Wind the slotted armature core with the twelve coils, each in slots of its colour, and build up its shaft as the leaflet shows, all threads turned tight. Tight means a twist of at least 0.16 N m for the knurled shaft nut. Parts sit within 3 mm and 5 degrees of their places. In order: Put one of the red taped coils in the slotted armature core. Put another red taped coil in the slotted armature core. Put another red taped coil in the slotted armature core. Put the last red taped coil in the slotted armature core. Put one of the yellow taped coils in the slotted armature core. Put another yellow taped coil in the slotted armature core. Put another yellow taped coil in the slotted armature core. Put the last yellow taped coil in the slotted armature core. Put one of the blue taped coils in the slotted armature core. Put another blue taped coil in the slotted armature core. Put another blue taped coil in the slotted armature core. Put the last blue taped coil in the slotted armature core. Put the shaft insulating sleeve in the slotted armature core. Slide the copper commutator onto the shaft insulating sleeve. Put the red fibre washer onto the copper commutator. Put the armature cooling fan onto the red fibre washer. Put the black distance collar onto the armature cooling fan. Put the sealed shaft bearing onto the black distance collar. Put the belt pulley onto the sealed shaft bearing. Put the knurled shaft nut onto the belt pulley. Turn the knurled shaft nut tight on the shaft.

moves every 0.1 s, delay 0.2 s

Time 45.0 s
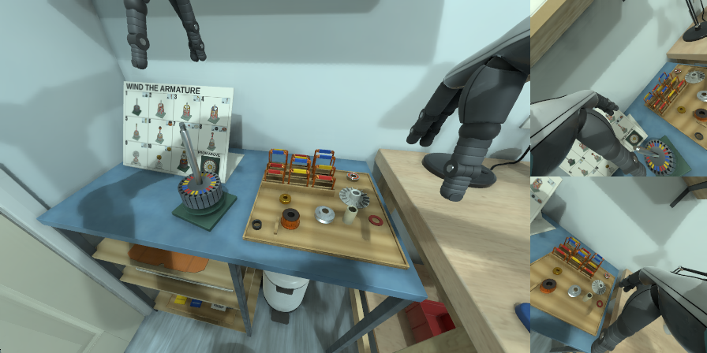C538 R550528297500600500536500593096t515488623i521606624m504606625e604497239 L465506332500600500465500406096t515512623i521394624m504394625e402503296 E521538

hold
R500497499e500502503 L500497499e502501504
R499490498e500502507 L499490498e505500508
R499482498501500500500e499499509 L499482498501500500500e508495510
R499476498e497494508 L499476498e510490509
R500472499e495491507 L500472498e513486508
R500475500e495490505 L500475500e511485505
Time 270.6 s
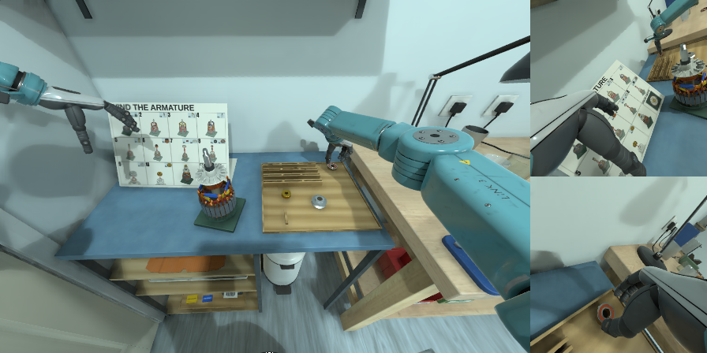C542 R571608398497600507592500539046t515517624i522578625m504577626e572548316 L399560355515599498444507418096t515512623i521394624m504394625e393535272 E488542

R500500500
hold
hold
R500503500
R500507500
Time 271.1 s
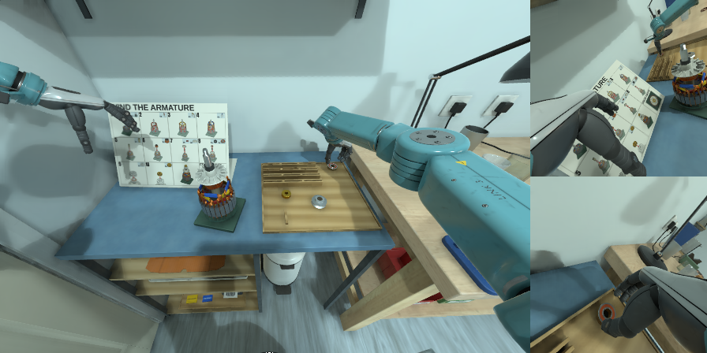C542 R570609398497600506592500538046t515517624i522578625m504577626e571548316 L399560355515599498444507418096t515512623i521394624m504394625e393535272 E488542

R500512500
R500515499t500504500i500497500m500497500
R499514499t500506500i500495500m500495500
R499509500m500495500
R500505500t500504500i500495500m500495500
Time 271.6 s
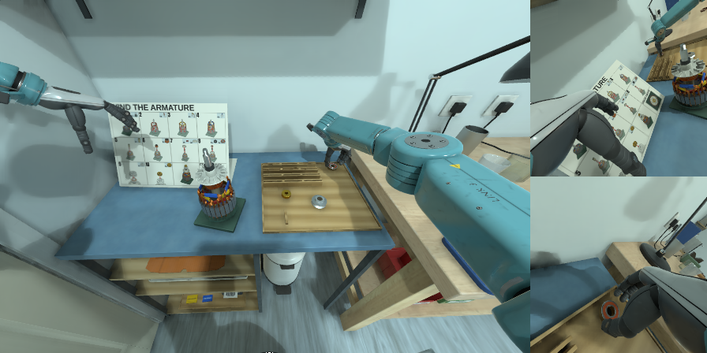C542 R570613398497600506592500538045t515517624i521577625m504577626e570550316 L399560355515599498443507418096t515512623i521394624m504394625e393535272 E488542

Rt500499500i500495500m500495500
R500501500i500495500m500499500
Rt500503500i500498500m500499500
Rt501512498i499496499m501498499
Rt501520495i499491497m501495498
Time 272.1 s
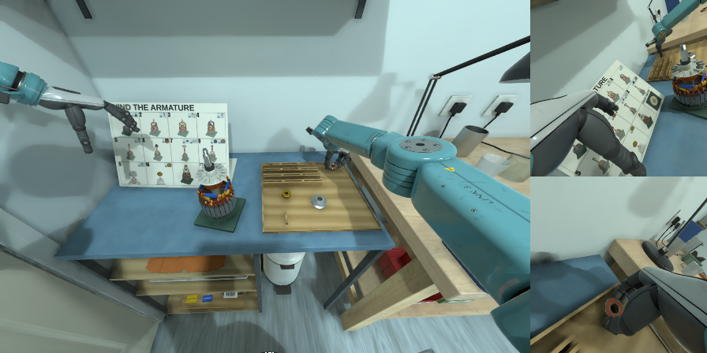C542 R570615398497600506592500538036t515520624i522570626m504571626e569552316 L399560355515599498443507418096t515512623i521394624m504394625e393535272 E488542

R500499500t502521495i499489497m501493498
R500496500i499487497m500492498
R501488500
R501480500t501519495
R500474500
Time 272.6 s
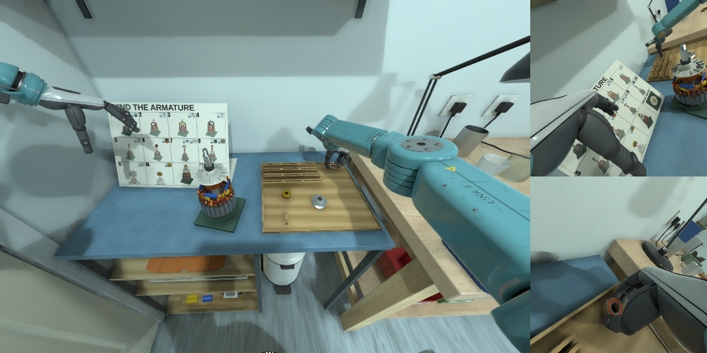C542 R570614398497600506592500538032t516523624i521570625m504571625e569552316 L399560354515599498444506418096t515512623i521394624m504394625e393535272 E488542

R500471500
R500476500
R500484500
R500493500
hold
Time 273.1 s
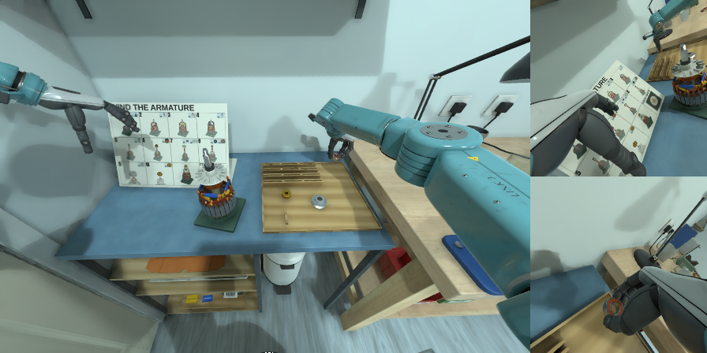C542 R570602398497600507592500538032t515523624i521570625m504570625e573545316 L399560355515599498444507418096t515512623i521394624m504394625e393535272 E488542

hold
R498496499e501494500
R495491497500499499500
R487485494500496499500
R478482489500493500500
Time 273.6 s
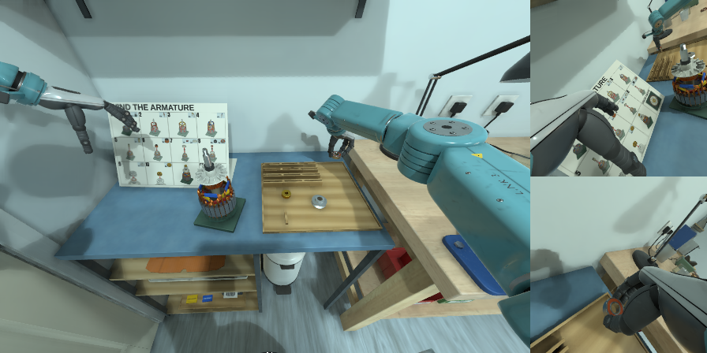C542 R570600397497600507592500538032t515523624i521570625m504570625e573543316 L399560354515599498443506418096t515512623i521394624m504394625e393535272 E488542

R467477483500491501500
R459475478500489500500
R453474475499487500500e503482498
R451475474499486500500e498482499
R450475474499486500500e493484500
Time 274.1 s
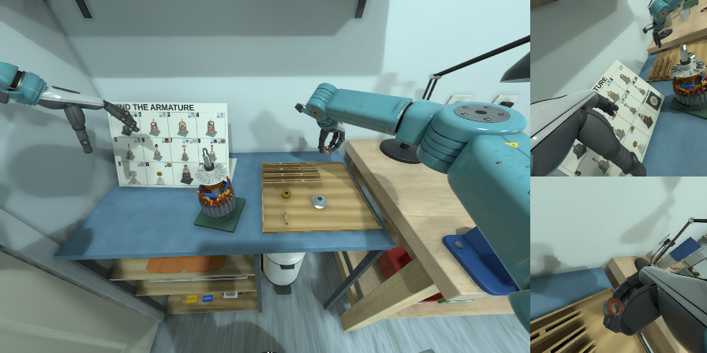C542 R554589389497600507585499552032t515523624i521570625m504570625e579537315 L399560354515599498443507418096t515512623i521394624m504394625e393535272 E488542

R450475474499486500500e490485500
R450475474499486500500e486486501
R450474474499486501500e483485501
R450475474499486500500
R450475474499486500500
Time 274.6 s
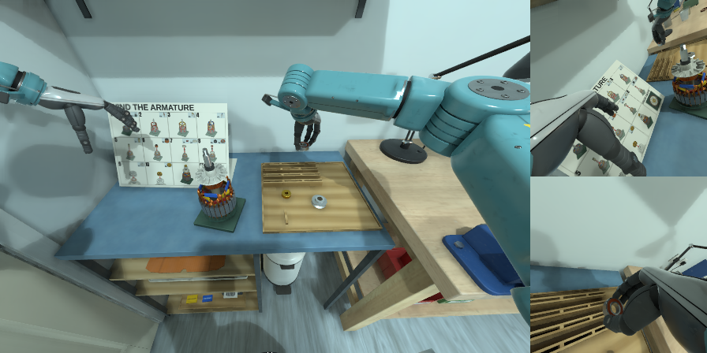C542 R528575375496600505569499572032t515523624i521570625m504570625e575528314 L399560354515599498443506418096t515512623i521394624m504394625e393535272 E488542

R451475474499486500500
R451475474500486501500e474484498
R451475474500486500500
R450474474500486500500
R450475475499487500500
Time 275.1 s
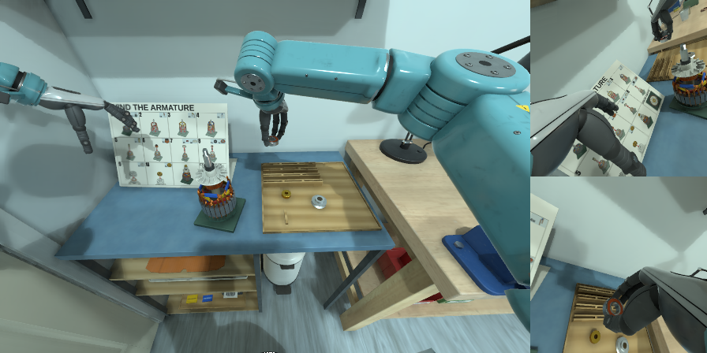C542 R502563361494600503548500588032t515523624i521570625m504570625e563521314 L399560355515599498444506418096t515512623i521394624m504394625e393535272 E488542

R451475475499487500500
R452476474500486500500e466485489
R454478475500487500500t500519495i500488497e467486487
R460487479500489500500e473493489
R468496484500491501500e479494491
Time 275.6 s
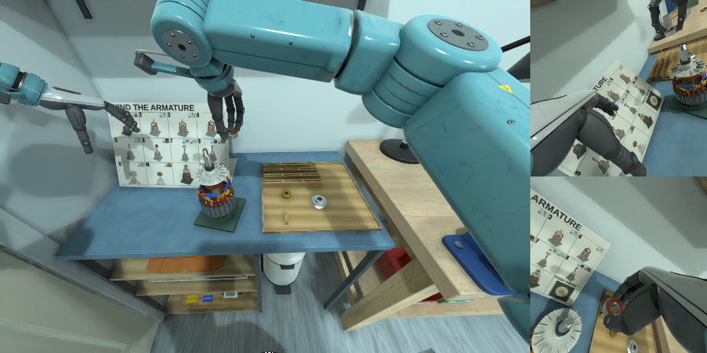C542 R476549347495600501525500597032t515523624i521570625m504570625e545513310 L399560354515599498443506418096t515512623i521394624m504394625e393535272 E488542

R480506490500494501500e488495494
R489513495500497501500e495499498
R495514497500498500500
R499510499
R500506500
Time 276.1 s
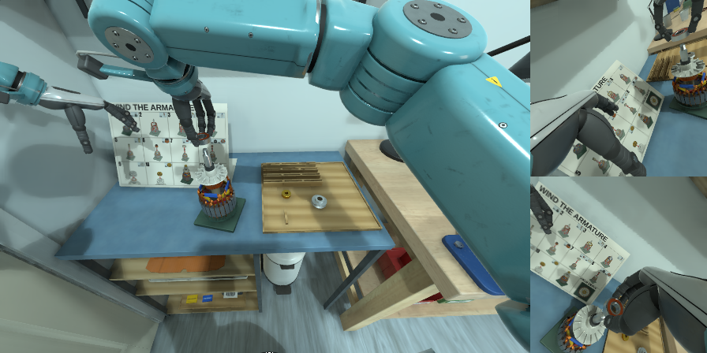C542 R463551340494600500513500599032t514523624i522570625m504571625e535511306 L399560355515599498444507418096t515512623i521394624m504394625e393535272 E488542

hold
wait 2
R501501500
R501503500
R501506500
R501508500501501500500
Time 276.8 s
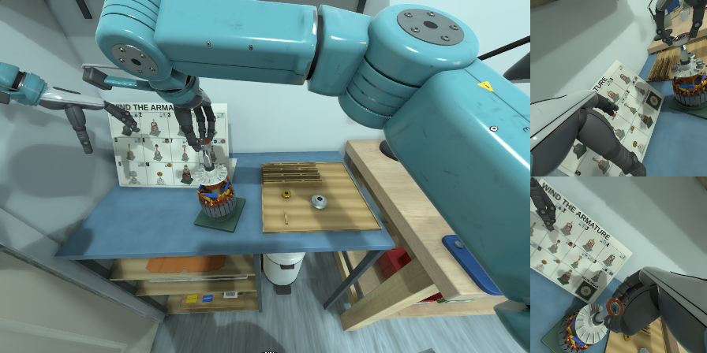C542 R463553340495600500513500599032t514523624i522570625m504571625e536512307 L399560355515599498443507418096t515512623i521394624m504394625e393535272 E488542

R501510500
R500511500t503519496
R500510501
R500509500
R500508500
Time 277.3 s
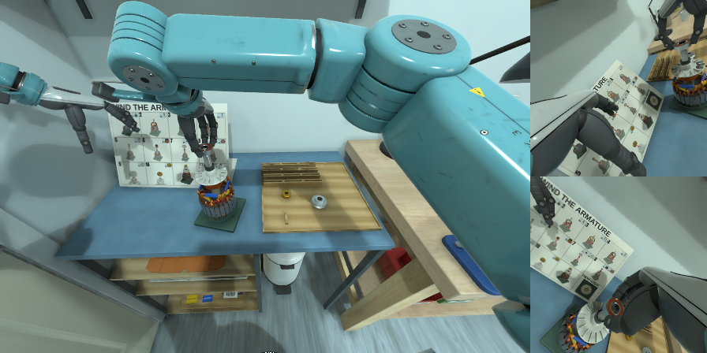C542 R464557340494600501514499599032t514523624i522570625m504571625e536514308 L399560355515599498443507418096t515512623i521394624m504394625e393535272 E488542

R500507500
R500508500
R500510500
R500511500
R500511500
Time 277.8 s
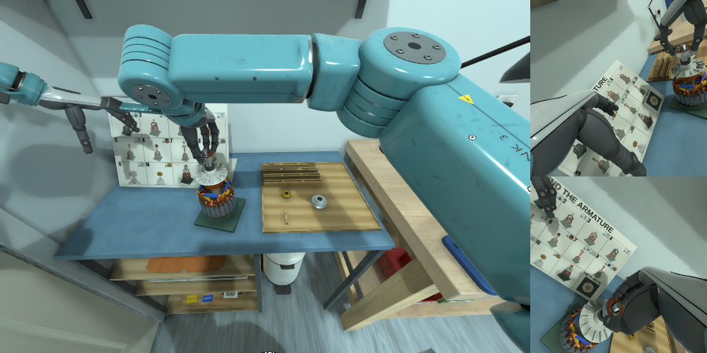C542 R464562340494600501514499599032t516523624i522570625m504570625e536516309 L399560355515599498444507418096t515512623i521394624m504394625e393535272 E488542

R500509500
R500505500
R500502500
hold
hold
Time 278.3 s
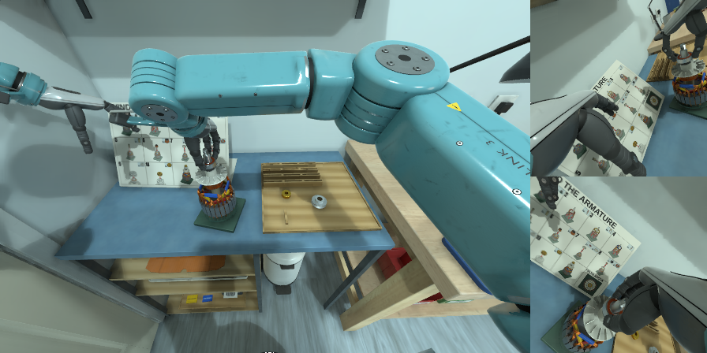C542 R464567340495600501514499599032t516523624i522570625m504570625e536519310 L399560355515599498444506418096t515512623i521394624m504394625e393535272 E488542

Rt500510498i500494499m500496499
Rt499500500i500499500m500499500
Rt500499500i500501500m500501500
Rt500499500i500502500m500502500
R500500500t500499500i500502500m500503500
Rt500498500i500503500m500503500
Rt500494500i500506500m500506500
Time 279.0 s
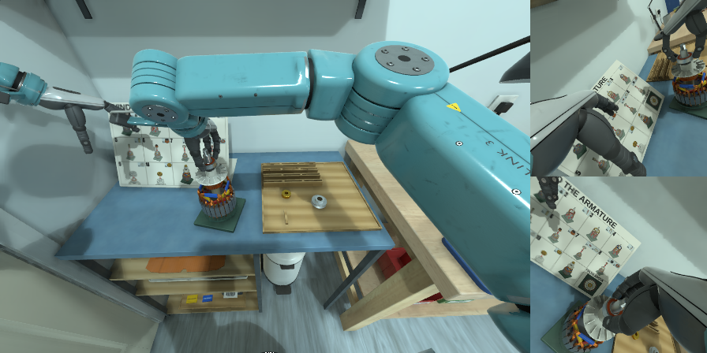C542 R464567340494600501514499599036t515521625i522572626m503572626e536519310 L399560355515599498444507418096t515512623i521394624m504394625e393535272 E488542

Ri499505500m501504500
Rt500497500
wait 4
R500499500
R501497500
R503494500
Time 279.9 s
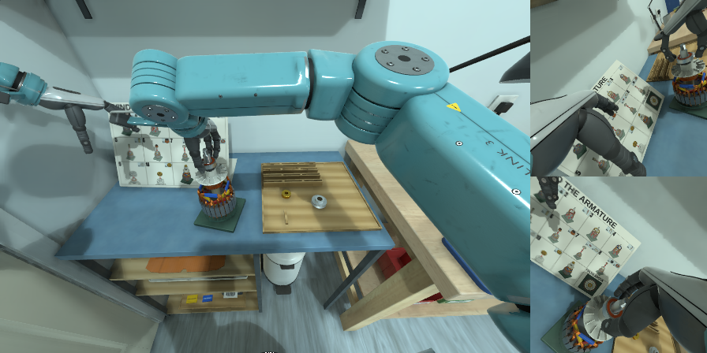C542 R464567340494600501514499599047t515516625i521578626m504577626e536519310 L399560355515599498444507418096t515512623i521394624m504394625e393535272 E488542

R508491501e508492500
R515489501e515490501 Le500499500
R523491501e523491503
R531497502
R539504503t500496500i500504500m500504500
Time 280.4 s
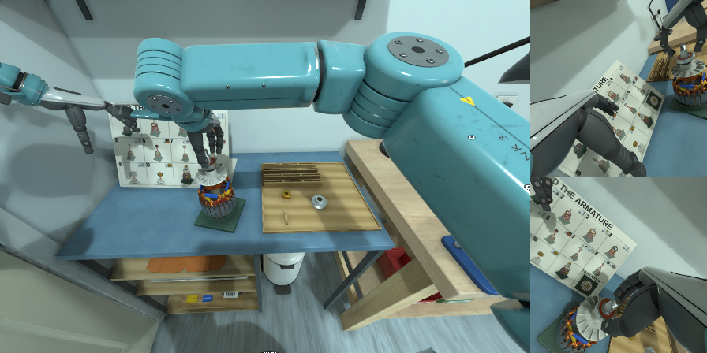C542 R467564341494600502514499599047t515516625i521578626m504577626e540517310 L399560355515599498443507418096t515512623i521394624m504394625e393535272 E488542

R544513504499500499500
R547521505499500498500
R549527506e547512503
R550530506e547514500
R550530506499500499500e547516497
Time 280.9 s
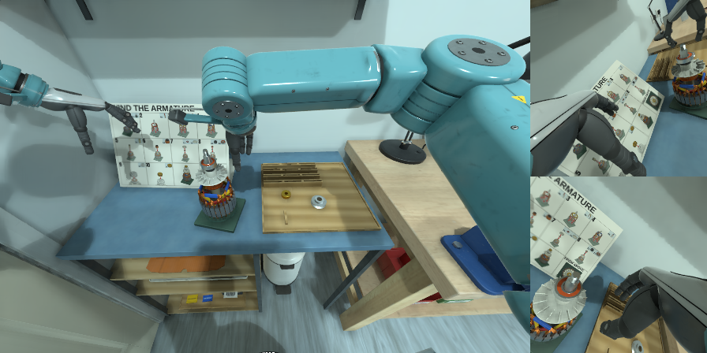C542 R487568343495600501514499599053t515513625i521581626m504581626e560519314 L399561355515599498443507418096t515512623i521394624m504394625e393535272 E488542

R550530506499500498500e544516494
R550531506e543517491
R549531506e544515487
R550530506500500499500
R549530506500500498500
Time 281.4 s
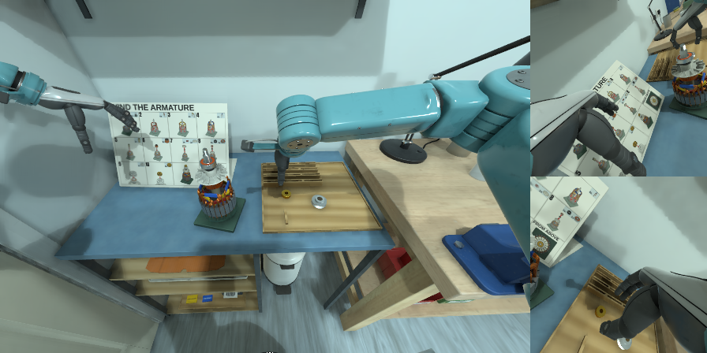C542 R514583346497600501513500599054t515512625i521581626m504581626e585526311 L399560354515599498444507418096t515512623i521394624m504394625e393535272 E488542

R547531506
R541529505499500499500
R533526504
R522520503500500499500
R512514501
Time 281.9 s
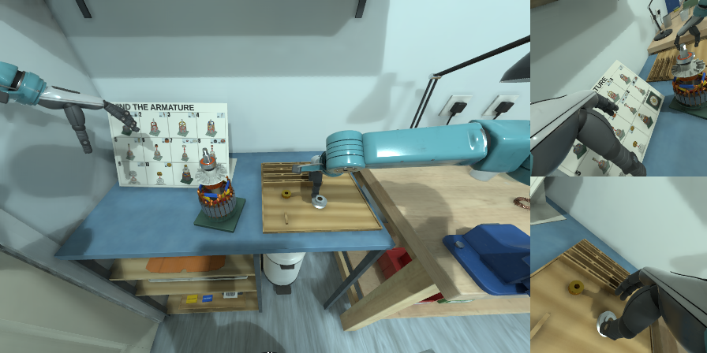C542 R539599349499600500513500599054t515512625i521581626m504581626e605535302 L399560354515599498443507418096t515512623i521394624m504394625e393535272 E488542

R505508500
hold
R500501500
hold
hold
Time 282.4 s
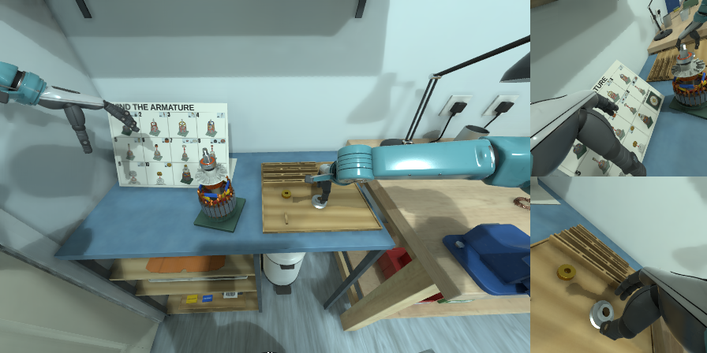C542 R546606350500600500513500599054t515512625i521581626m504581626e609539299 L399560354515599498444507418096t515512623i521394624m504394625e393534272 E488542

R500503501
R500506500e499498501
R500510500
R499514500
R499517500
R500516500t500504500i500497500m500497500
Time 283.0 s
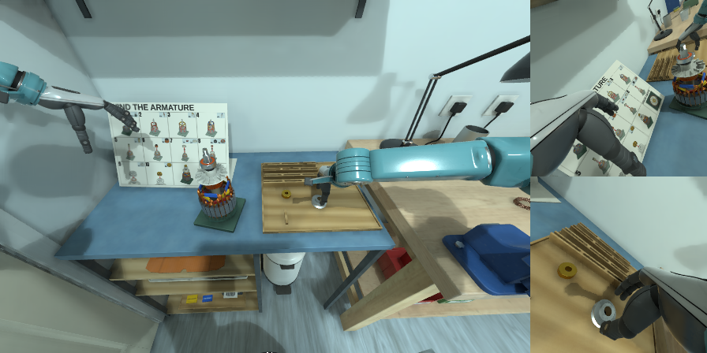C542 R546608350500600500513500599054t515512625i521581626m504581626e608539300 L399560354515599498444507418096t515512623i521394624m504394625e393535272 E488542

R500512500t500506500i500495500m500494500
R500508500
R500504500t500500499i500495500m500494500
Ri500494500m500497500
R500501500t500504499i500498499m500498499
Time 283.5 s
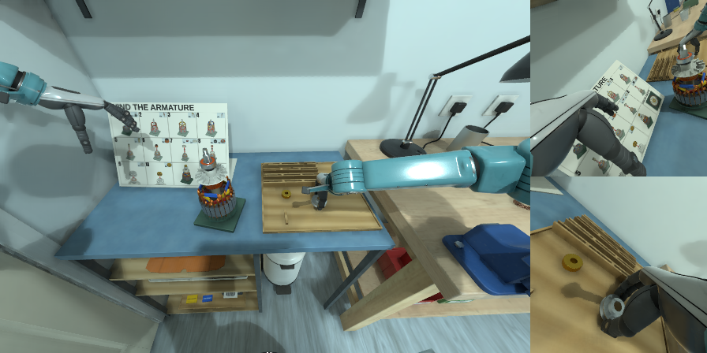C542 R545615350500600500513500599046t515516625i521578626m504577626e607542301 L399560354515599498444506418096t515512623i521394624m504394625e393535272 E488542

Rt501513499i500495499m500498499
R500501500t502521497i500492498m500496498
Rt502522496i500489498m500494498
R500499500i499487498m500493498
R500495500t501520496
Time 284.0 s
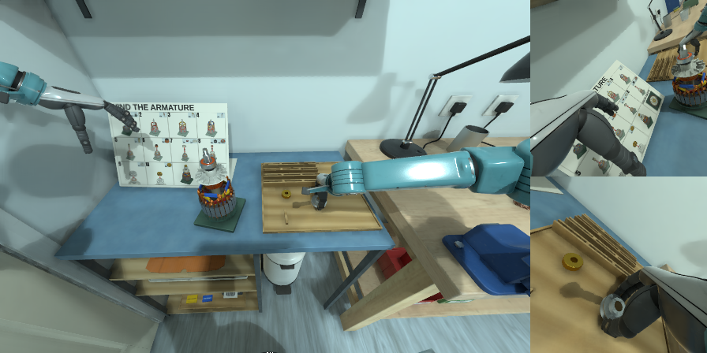C542 R546616350500600500513500599043t515517624i521575625m504575625e607542301 L399560354515599498443507418096t515512623i521394624m504394625e393535272 E488542

R500487500
R500480500
R500474500
R500472500e504486496
R500477500
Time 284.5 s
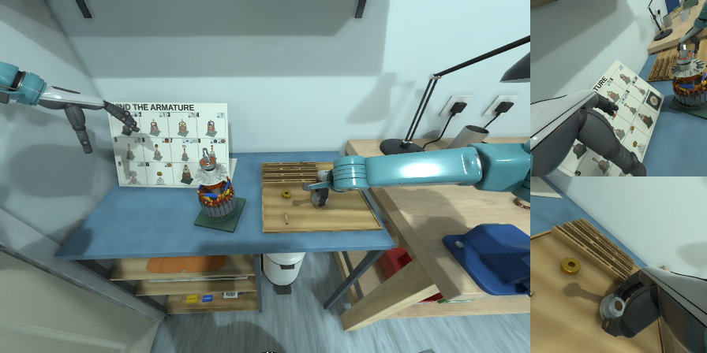C542 R546611350500600500513500599042t515518624i521575625m504575625e608540300 L399560354515599498443507418096t515512623i521394624m504394625e393535272 E488542

R500484500
hold
hold
R500499500
hold
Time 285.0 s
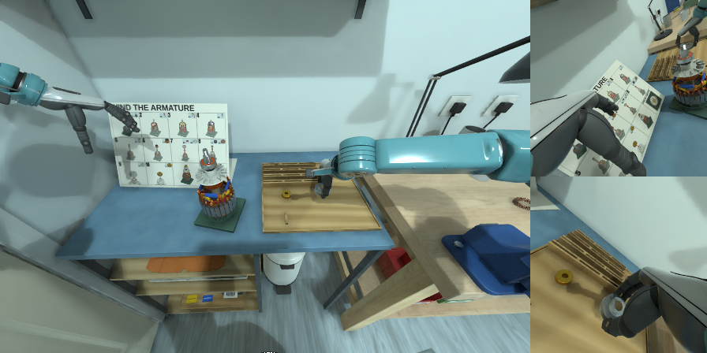C542 R546601350500600500513500599042t515518624i521575625m504575625e609536299 L399560355515599498444507418096t515512623i521394624m504394625e393535272 E488542

R499499500
R498496500
R494491500
R486483498
R476477497
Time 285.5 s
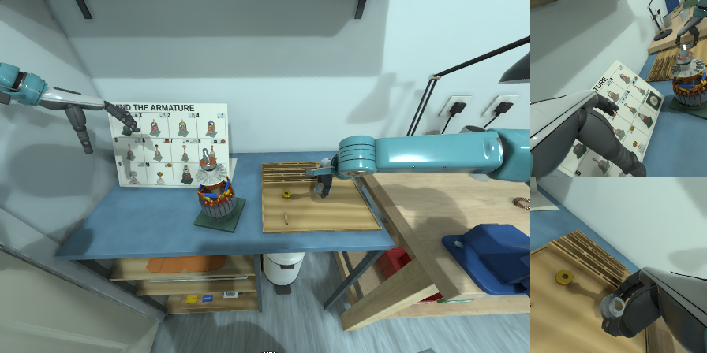C542 R545600350500600500513500599042t515518624i521575625m504575625e609536299 L399560355515599498443506418096t515512623i521394624m504394625e393535272 E488542

R464470496e474482517
R455467496500500501500e464479520
R449465495e460477519
R448464494e456477517
R447465494e452480515
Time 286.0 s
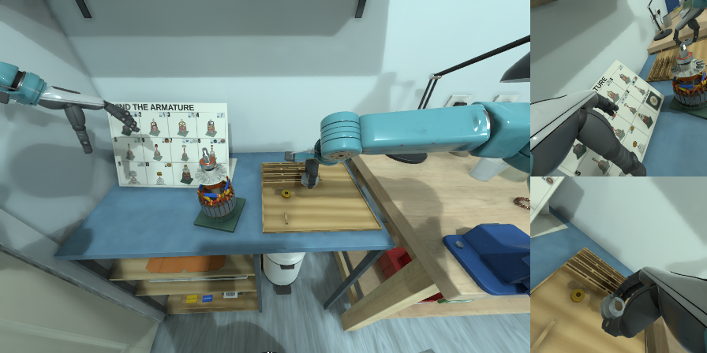C542 R530587348500600500513500599042t515518624i521575625m504575625e598529305 L399560354515599498443506418096t515512623i521394624m504394625e393535272 E488542

R447466495e451481512
R447465494e450479506
R447464493e449480502
R447465494500500501500e450482498
R447466495e448483494
